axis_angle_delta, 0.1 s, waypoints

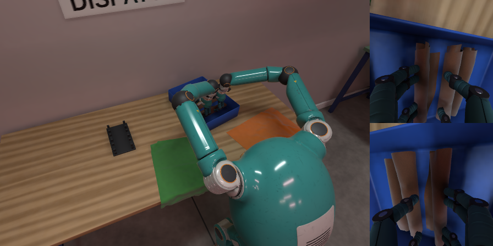R 615 -88 50, 30 5 -95, -94 -18 -30, 49, tips 0 -34 145, 12 33 146, -12 32 146. L 599 13 52, 29 5 -95, 93 19 30, 48, tips 0 33 146, 12 -31 146, -12 -32 146. Base. Camera -237 540 977, 62 -31 -72, -44 -90 1

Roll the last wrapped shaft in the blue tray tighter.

right position: 1.3 0.3 0.5; rotation: 0.29 -0.95 -0.10 0.3; thumb: 0.0 0.0 0.0; index: 0.0 0.0 0.0; middle: 0.0 0.0 0.1
left position: 1.3 0.3 0.3; rotation: 0.41 -0.73 -0.54 0.6; gripper: 4.8; thumb: 0.0 0.0 0.0; index: 0.0 0.0 0.0; middle: 0.0 0.0 0.0
base: 0.0 0.0 0.0
